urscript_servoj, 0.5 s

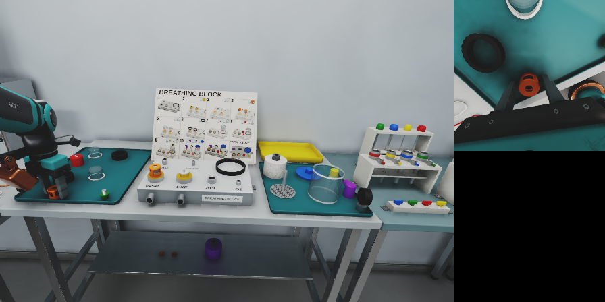R joints -6 -1 114 0 67 -139, 620 56 19, 0 0 -100, -58 -81 0, 51. Camera -76 -241 436, 86 -29 -41, -30 -95 4
servoj([-0.0999, -0.0150, 1.9824, 0.0009, 1.1731, -2.4197])
rq_move(136)

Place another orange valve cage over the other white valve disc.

servoj([-0.1001, -0.0152, 1.9793, 0.0008, 1.1774, -2.4195])
rq_move(178)
